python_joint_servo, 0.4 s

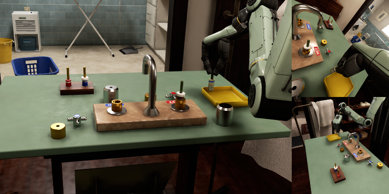R joints 39 13 115 29 -104 -43, 497 -250 932, 0 -1 -100, 96 28 0, 0, tips 19 45 148, 22 68 150, 8 53 76, -14 51 68. Torso joints 645. Base. Camera -272 558 1278, 76 -53 -39, -56 -83 4
arm.servo_j([0.688, 0.232, 2.014, 0.499, -1.810, -0.752])
arm.gripper.move(0.000)
arm.move_thumb(0.019, 0.045, 0.148)
arm.move_index(0.022, 0.068, 0.150)
arm.move_middle(0.008, 0.053, 0.076)
arm.move_ring(-0.014, 0.051, 0.068)
torso.move(0.645)
base.move(0.000, 0.000, 0.000)

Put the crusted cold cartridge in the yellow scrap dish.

arm.servo_j([0.801, 0.235, 1.989, 0.529, -1.835, -0.837])
arm.move_thumb(0.021, 0.054, 0.146)
arm.move_index(0.023, 0.059, 0.147)
arm.move_ring(-0.013, 0.050, 0.068)
